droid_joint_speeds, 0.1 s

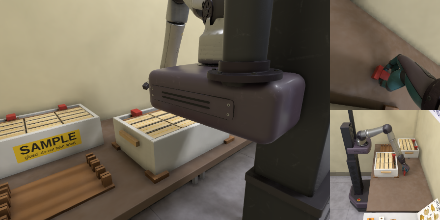R joints 26 67 6 88 45 1 -59, 569 -172 805, -21 4 -98, 96 -18 -21, 13, tips 16 27 124, 15 65 125, 7 45 63, -10 42 56, -22 42 51. Torso joints 797. Base. Camera -186 383 1145, 75 -59 -31, -63 -78 -5

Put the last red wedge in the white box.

[-0.01, -0.03, -0.02, 0.02, 0.00, 0.02, 0.01, 0.86, -0.005, -0.046, 0.010, -0.005, 0.046, 0.010, 0.000, 0.000, 0.000, 0.012, -0.002, 0.002, -0.004, -0.010, 0.002, 0.000, 0.000, 0.000, 0.00]
